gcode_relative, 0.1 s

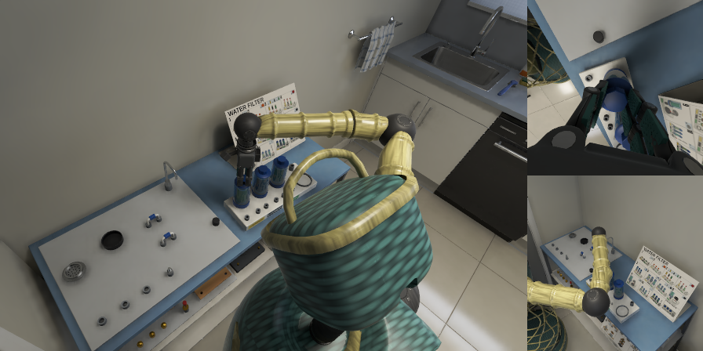R 626 -145 189, -1 -1 -100, 92 -39 0, 35. Camera -1 203 986, 56 -39 -73, -46 -88 11

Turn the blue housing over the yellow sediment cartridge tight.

G91 G1 X0.0 Y0.0 Z0.0 A-0.2 B-0.3 C-11.5 S22.4
